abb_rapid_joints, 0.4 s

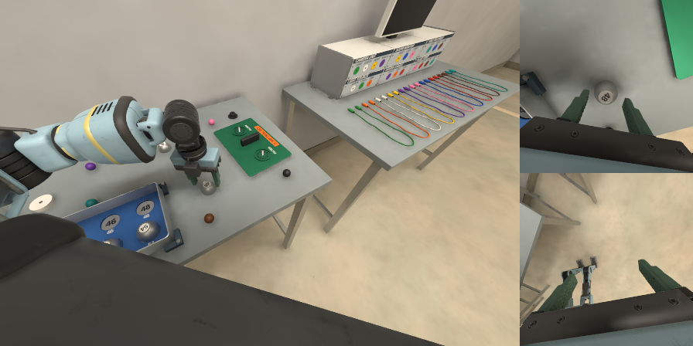R joints 14 121 35 104 -56 99 -150, 409 -402 1150, 0 0 -100, 0 -100 0, 110. L joints 102 54 -79 116 81 -92 70, 455 253 864, -1 0 -100, 17 -99 0, 60. Torso joints 390. Base. Camera 194 19 1287, 61 15 -78, 25 -97 0
T_ROB_R: MoveAbsJ [14.1,120.6,35.2,103.7,-56.4,99.0,-150.3], vmax, fine, tool0;
T_ROB_R: g_MoveTo 110.0;
T_ROB_L: MoveAbsJ [101.7,54.4,-78.5,115.7,80.8,-92.3,69.8], vmax, fine, tool0;
T_ROB_L: g_MoveTo 60.5;
Set_torso [389.8];
Set_base [0.0,0.0,0.0];

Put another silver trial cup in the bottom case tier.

T_ROB_L: MoveAbsJ [99.9,54.4,-81.2,114.8,78.2,-88.9,69.4], vmax, fine, tool0;
Set_base [-0.1,0.1,0.0];
